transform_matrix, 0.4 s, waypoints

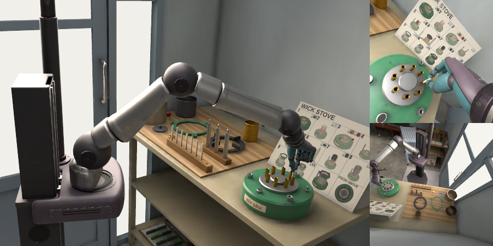R 734 -31 155, 5 3 -100, 85 52 6, 0, tips 16 39 124, 17 55 125, 7 45 63, -10 43 56, -22 42 51. Base. Camera 64 -1126 776, 22 90 -37, 97 -22 6
matrix: -0.524 0.850 0.051 0.734 0.852 0.523 0.030 -0.031 -0.001 0.059 -0.998 0.155; gripper: 0.000; thumb: 0.016 0.039 0.124; index: 0.017 0.055 0.125; middle: 0.007 0.045 0.063; ring: -0.010 0.043 0.056; little: -0.022 0.042 0.051
base: 0.000 0.000 0.000

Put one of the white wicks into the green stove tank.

matrix: -0.524 0.851 0.050 0.735 0.852 0.523 0.030 -0.032 -0.001 0.058 -0.998 0.126; thumb: 0.018 0.049 0.120; index: 0.018 0.044 0.121; ring: -0.010 0.042 0.056
